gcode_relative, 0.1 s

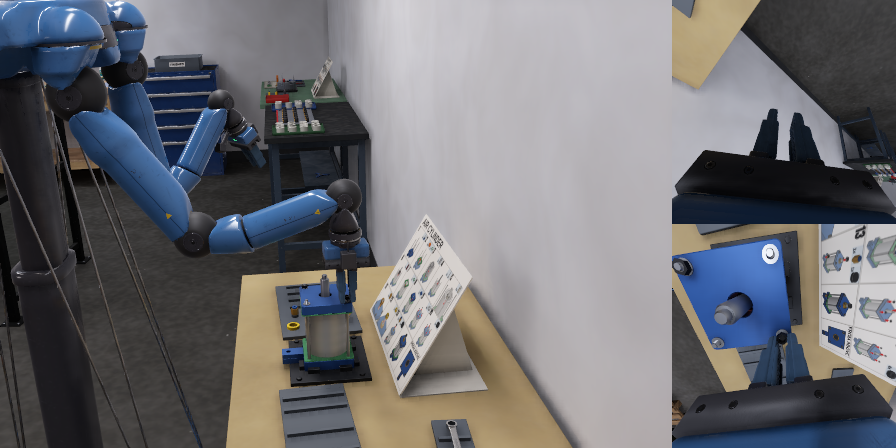R 595 -223 190, 0 -1 -100, 100 8 0, 12. L 383 469 331, 39 33 -86, -64 77 0, 19. Base. Camera 504 -1656 843, 5 95 -32, 100 -6 -3

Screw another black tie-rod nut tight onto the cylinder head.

T1 G91 G1 X-1.4 Y0.4 Z0.0 A0.0 B0.0 C-11.1 S0.0
